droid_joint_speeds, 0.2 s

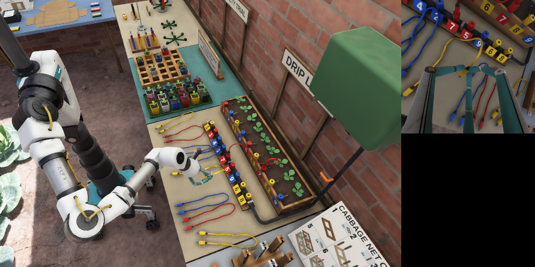R joints 42 64 -70 117 37 -59 142, 590 -294 101, 49 7 -87, 16 -99 1, 7, tips 0 -15 199, 5 5 197, -5 6 197. Torso joints 426. Base. Camera 469 -840 1156, 10 61 -79, 98 -18 -1

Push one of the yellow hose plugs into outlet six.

[-0.34, 0.05, 0.19, -0.28, -0.82, 0.79, 0.26, 1.00, 0.000, 0.000, 0.000, 0.000, 0.000, 0.000, 0.001, -0.002, 0.005, 0.000, 0.000, 0.000, 0.00]
